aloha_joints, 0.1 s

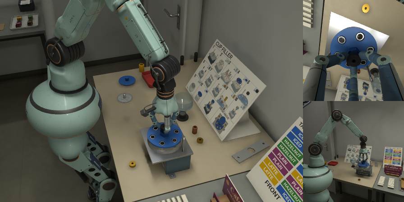R joints 52 27 107 7 42 -137, 291 -378 975, 1 0 -100, 17 98 0, 27, tips 0 -21 146, 20 11 146, -18 11 146. Torso joints 307. Base. Camera 25 -1126 1727, 22 75 -62, 96 -29 -2
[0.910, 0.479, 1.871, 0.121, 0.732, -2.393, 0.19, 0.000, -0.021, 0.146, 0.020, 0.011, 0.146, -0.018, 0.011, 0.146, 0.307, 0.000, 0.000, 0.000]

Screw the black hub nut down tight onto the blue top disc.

[0.909, 0.477, 1.872, 0.117, 0.730, -1.900, 0.09, 0.000, -0.008, 0.139, 0.002, 0.001, 0.137, -0.002, 0.002, 0.137, 0.308, 0.000, 0.000, 0.000]
